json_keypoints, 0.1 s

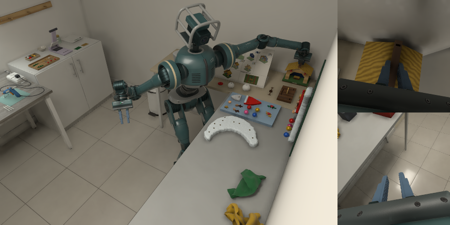R 166 -572 228, 63 -22 -74, -34 -94 0, 25. L 197 871 164, -25 47 -85, 89 46 0, 17. Base. Camera 1233 -809 1148, -69 34 -64, 48 87 -6
{"right": {"points": [90.3, -544.8, 317.4, 173.6, -550.2, 228.3, 158.4, -592.8, 228.1]}, "left": {"points": [227.2, 814.4, 265.1, 213.8, 879.7, 163.6, 180.8, 862.4, 163.7]}, "base": [0.0, 0.0, 0.000]}

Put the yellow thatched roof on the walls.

{"right": {"points": [90.2, -544.9, 317.3, 173.5, -550.3, 228.2, 158.3, -592.9, 228.0]}, "left": {"points": [227.0, 814.6, 265.1, 205.9, 875.8, 163.6, 188.2, 866.5, 163.6]}, "base": [-0.2, -0.1, 0.000]}
